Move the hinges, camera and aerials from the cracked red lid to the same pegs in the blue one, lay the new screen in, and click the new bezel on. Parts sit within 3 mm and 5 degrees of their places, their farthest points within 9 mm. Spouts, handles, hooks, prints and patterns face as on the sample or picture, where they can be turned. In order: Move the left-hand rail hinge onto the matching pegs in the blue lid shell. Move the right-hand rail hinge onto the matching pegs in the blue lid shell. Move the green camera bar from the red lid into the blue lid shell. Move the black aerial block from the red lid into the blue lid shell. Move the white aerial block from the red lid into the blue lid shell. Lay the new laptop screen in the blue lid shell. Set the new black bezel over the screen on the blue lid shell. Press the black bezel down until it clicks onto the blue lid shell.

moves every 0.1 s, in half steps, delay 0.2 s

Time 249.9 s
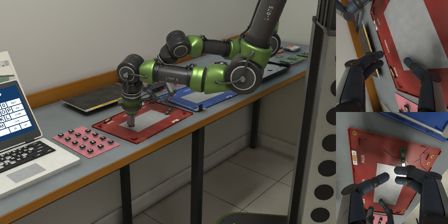C523 R496643603499600500594501465009t500486630i512513631m488513631e593592627 L465642578483564575514577437044t500536647i512474646m488474646e554590523

Lt500512500
R506506499 Lt500510500
Lt500509500
Lt500508501
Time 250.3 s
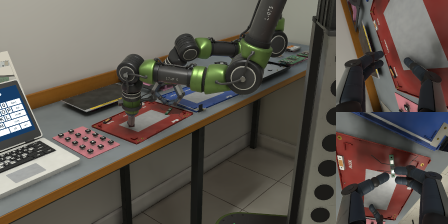C523 R500645603500600500595500468009t500486630i512513631m488513631e597592628 L465643578483564575514577437044t500535646i512474646m488474646e555590523

Lt500507501
Lt500505501
R502502500 Lt500504501
R504516501 Lt500503501
R505530503500502500500 Lt500503501
R505536503 Lt500502500
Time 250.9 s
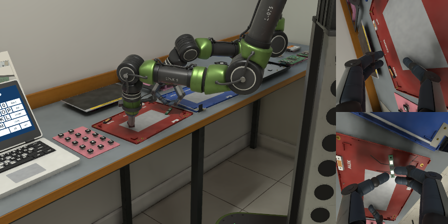C523 R500646603500600500595500468009t500486630i512513631m488513631e597592628 L465643578483564575514576437042t500533646i512474646m488474646e555590523

R504532501 Lt500501500
R502524500 Lt500501500
R500514500 Lt500500501
R500508500 Lt500499500
